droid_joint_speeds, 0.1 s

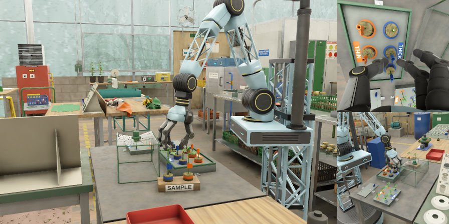R joints -8 17 25 131 -15 25 27, 498 255 94, 13 9 -99, 95 28 15, 20, tips 0 -23 174, 30 61 178, 0 20 177, -30 61 178. Torso joints 469. Base. Camera 549 1517 451, -1 -99 -16, -100 1 -1

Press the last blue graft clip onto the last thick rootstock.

[0.00, 0.00, 0.00, 0.00, 0.00, 0.00, 0.00, 0.89, 0.000, 0.000, 0.000, 0.000, 0.000, 0.000, 0.000, 0.000, 0.000, 0.000, 0.000, 0.000, 0.000, 0.000, 0.000, 0.00]
